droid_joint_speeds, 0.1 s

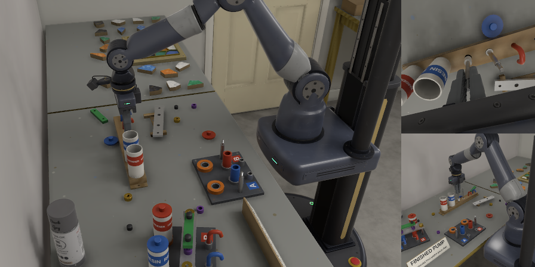R joints 9 46 69 0 65 -9, 586 -84 103, -1 0 -100, -1 -100 0, 8. Torso joints 420. Base. Camera 702 975 808, -25 -78 -57, -96 30 2

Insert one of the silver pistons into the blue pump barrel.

[-0.13, -0.44, 0.32, 0.00, 0.12, 0.13, 1.00, 0.000, 0.000, 0.000, 0.00]
